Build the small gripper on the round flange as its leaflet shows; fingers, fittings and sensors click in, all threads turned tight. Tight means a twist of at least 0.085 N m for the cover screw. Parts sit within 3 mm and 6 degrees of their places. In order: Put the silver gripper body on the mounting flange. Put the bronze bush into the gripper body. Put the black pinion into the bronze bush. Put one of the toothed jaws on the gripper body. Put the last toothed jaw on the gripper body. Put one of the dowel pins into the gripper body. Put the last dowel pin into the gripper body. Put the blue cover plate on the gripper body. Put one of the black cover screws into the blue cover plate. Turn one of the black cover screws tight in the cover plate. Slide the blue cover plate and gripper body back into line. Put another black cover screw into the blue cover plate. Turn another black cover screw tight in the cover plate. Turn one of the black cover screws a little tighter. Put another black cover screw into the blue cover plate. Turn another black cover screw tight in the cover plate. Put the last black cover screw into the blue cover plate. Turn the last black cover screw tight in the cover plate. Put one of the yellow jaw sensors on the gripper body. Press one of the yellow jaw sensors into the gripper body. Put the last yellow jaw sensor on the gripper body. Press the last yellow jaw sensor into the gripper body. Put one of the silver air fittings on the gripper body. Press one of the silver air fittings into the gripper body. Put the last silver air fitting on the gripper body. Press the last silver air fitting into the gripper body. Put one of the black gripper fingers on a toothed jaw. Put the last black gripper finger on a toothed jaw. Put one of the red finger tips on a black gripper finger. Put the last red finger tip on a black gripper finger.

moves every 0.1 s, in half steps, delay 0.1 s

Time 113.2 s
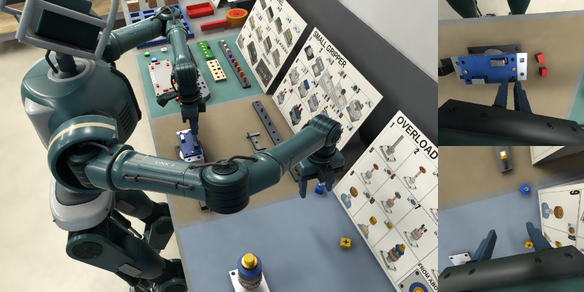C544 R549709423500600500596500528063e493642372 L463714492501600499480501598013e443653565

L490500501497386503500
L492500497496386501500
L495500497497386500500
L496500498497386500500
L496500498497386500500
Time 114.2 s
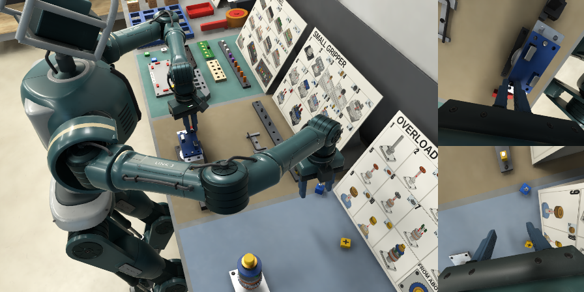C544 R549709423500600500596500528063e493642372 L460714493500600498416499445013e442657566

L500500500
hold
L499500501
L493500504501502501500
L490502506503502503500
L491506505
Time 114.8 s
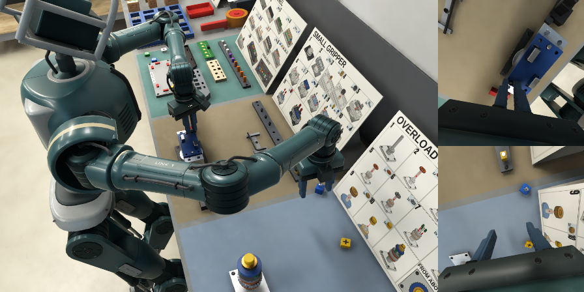C544 R549709423500600500596500528063e493642372 L459714493500600499417500444013e441657567

L494508502501500501487
hold
hold
hold
L496508498500508503500
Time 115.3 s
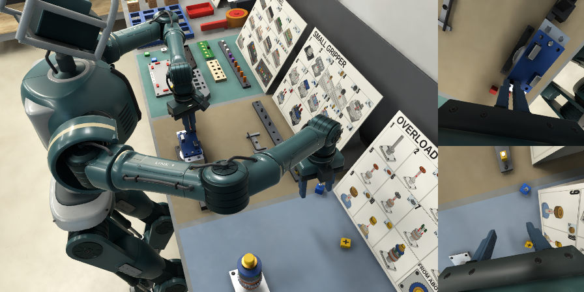C544 R549709423500600500596500528063e493642372 L459714494500600500417500444009e441657567

L497508500500548503500
L500508500500588503500
L500508500500610503500
L501508499500614503500
L500508497500616503500
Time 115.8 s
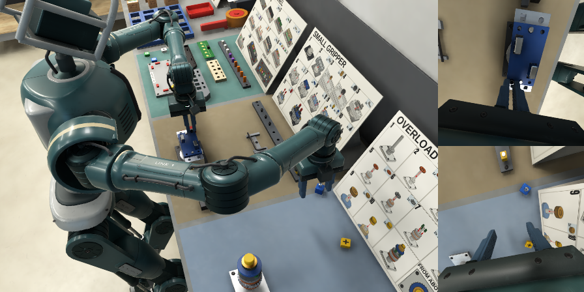C544 R549709423500600500596500528063e493642372 L460714494500600500400500493009e441656567

L500508497500616503500e506486495
L499508496500616503500e506490495
L498508494503614503500e509492495
L498508494503614503500
L496508493501614504500
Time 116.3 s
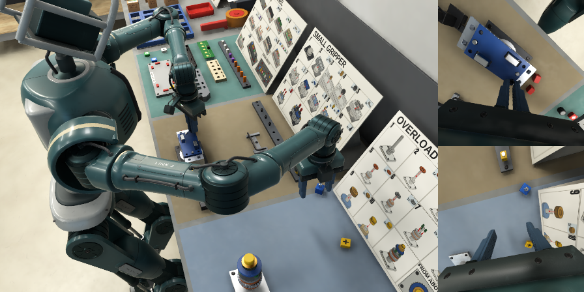C544 R549709423500600500596500528063e493642372 L461714493501600500452500587008e443653566

L495508494500616503500
L493508493500616503500
L492508494500614503500
L492508494500614503500
L490508495500614503500e504490496
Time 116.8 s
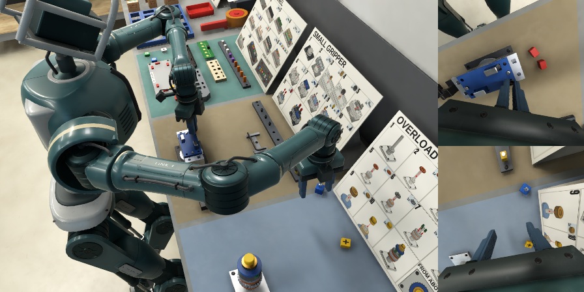C544 R549709423500600500596500528063e493642372 L461714492500600500550500586008e444652565

L490508495500608503500
L492508497500570503500
L493508498500528503510
L494508500500506503505
hold
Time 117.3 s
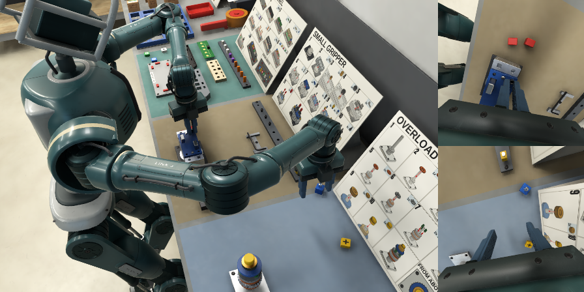C544 R549709423500600500596500528063e493642372 L460714491500600500591500541012e445650564

hold
L497508500500492500500
L499508501500454500500
L500508503500412500500
L503506503500390500500
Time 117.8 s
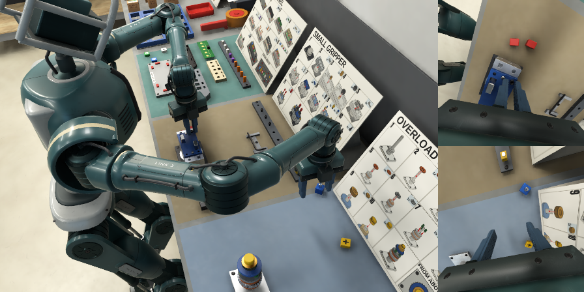C544 R549709423500600500596500528063e493642372 L460714491499600500580501560013e444651564

L503506503500386500500
L502506506499386499500
L502502506499386499500e493506507
L500500506500386500500
L498500504500386500500
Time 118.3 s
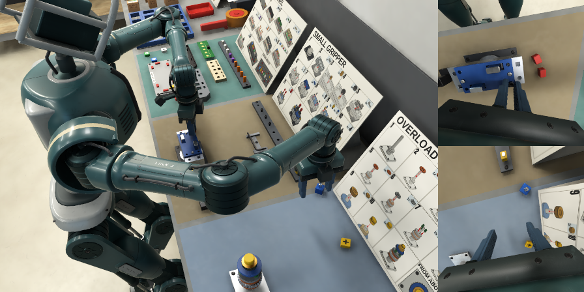C544 R549709423500600500596500528063e493642372 L461715493499600500490500599013e443653565

L498500504501388499500
L497500505501386499500
L496500504500386500500e494504505
L496500504499386499500
L494500502500388500500
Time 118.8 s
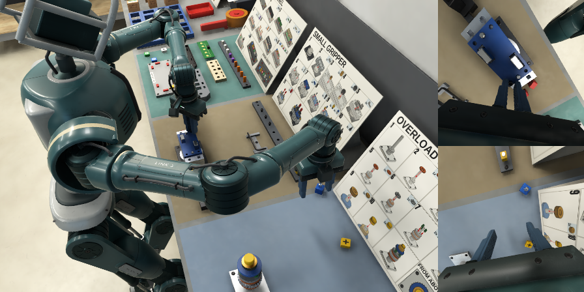C544 R549709423500600500596500528063e493642372 L460715494499600499409499542013e442655567

L493500501500388500500
L493500501501386499500
L493502495500394500500e500508500
L498502491499432499500e503502497
hold
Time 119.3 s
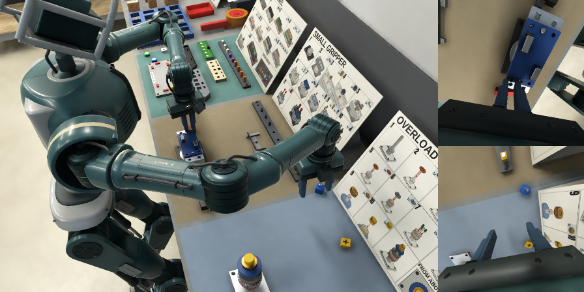C544 R548709423500600500596500528063e493642372 L458715495499600501414499448012e441657567

hold
L505502488496500498500
L506502486496500498488
hold
hold
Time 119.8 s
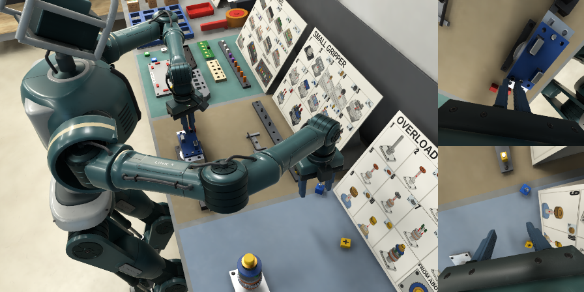C544 R548709423500600500596500528063e493642372 L458715495498600501417499444008e441657567

hold
L508500488496508498500
L511502482496548498500
L515502478496590498500
L517500477493612498500
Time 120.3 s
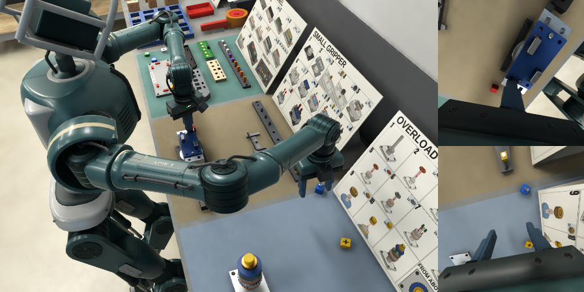C544 R548709423500600500596500528063e493642372 L458715495498600502407499463000e442657566

L520500477493616498500
L517500474492618500500
L514502471492618500500e509492492
L510502467490618501500e510490491
L506502465490618501500
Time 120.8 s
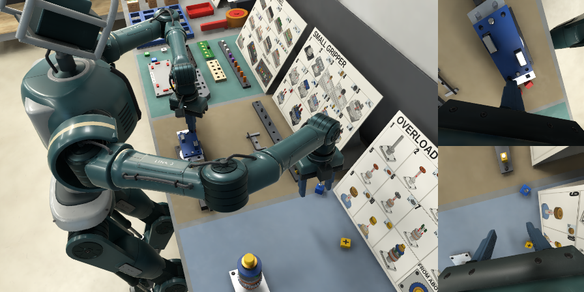C544 R549709424500600500596500528063e493642372 L461715496499600504419497559000e443653565

L501502465491620502500
L495504467493618504500
L487504474494618505500
L485504484496616504500
L488504492498616504500
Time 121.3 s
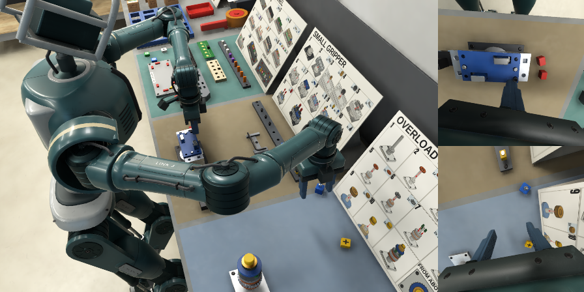C544 R549709423500600500596500527063e493642372 L463715490501600500511500599000e445652563

L488504495501616504500
L489502497500616503500e503486497
L490500498500610503500
L496500501501570501500
L497500503501528501513
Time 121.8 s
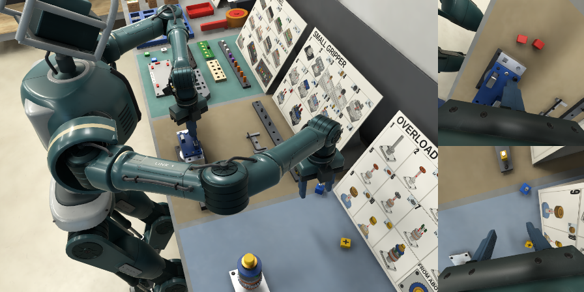C544 R549709423500600500596500528063e493642372 L461715489500600499589501546000e446650562

hold
hold
hold
L503500503500494500500
L503500503500456500500
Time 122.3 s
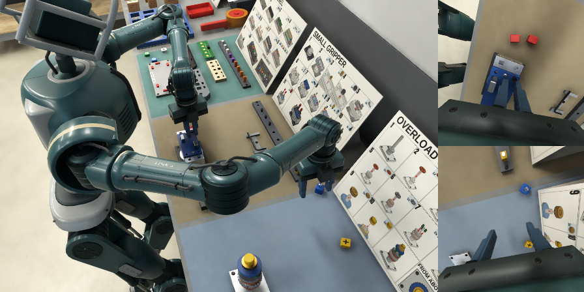C544 R549709423500600500596500528063e493642372 L461715489499600499591501542013e446650563

L503500503500414500500
L501500504500392500500
L500500506501386501500
L495500507501386501500
L491500508500386503500e494502505
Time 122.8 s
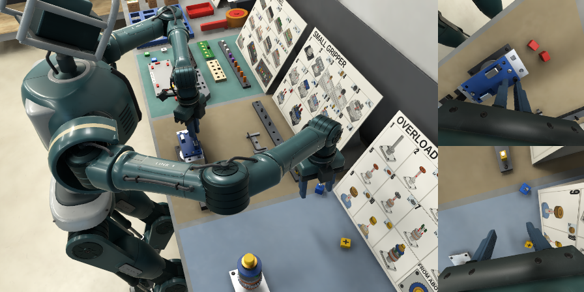C544 R549709423500600500596500528063e493642372 L463715490500600499531501595014e445653563

L487500506500386503500
L483500505500388503500
L480502502498388504500
L477502499497388505500
L473502494497388505500
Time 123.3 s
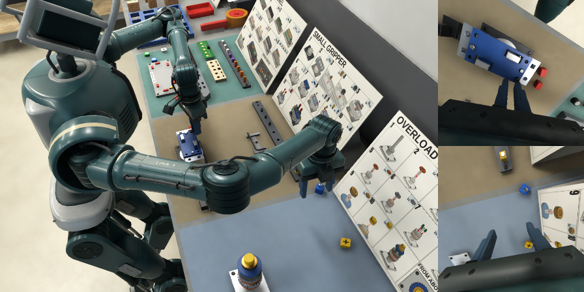C544 R549709423500600500596500528063e493642372 L464715493502600500433501574013e443654565

L472502490497388505500
L474504486494388505500e499512499
L476506479493388504500e502512496
L479506473491388502500e502516496
L483506469493396501500e506518492
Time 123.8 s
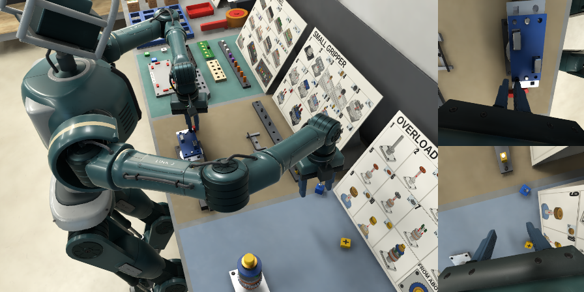C544 R549709424500600500596500528063e493642373 L461714496501600503402501481011e442656566

L491506468493434501500
L500504479494474500500
hold
L495502491
L495502491496502501488
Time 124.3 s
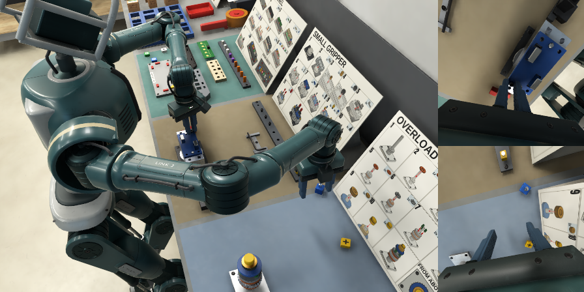C544 R549709423500600500596500528063e493642372 L460715493500600501417500444012e443657565

hold
L496502493
hold
L496502493499508501500
L495502497499548501500
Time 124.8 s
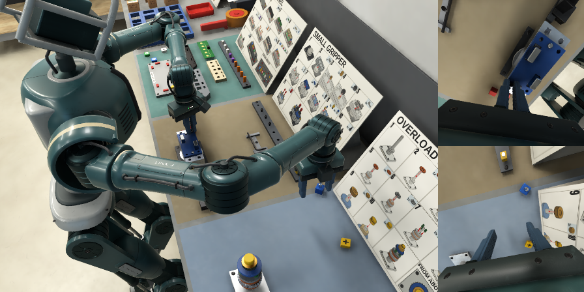C544 R549709423500600500596500528063e493642372 L460715493500600500417500444009e442657566

L492502500499590501500
L493502501500612503500
L494502500500616503500
L496502498500616503500
L497502497501616504500e506486498
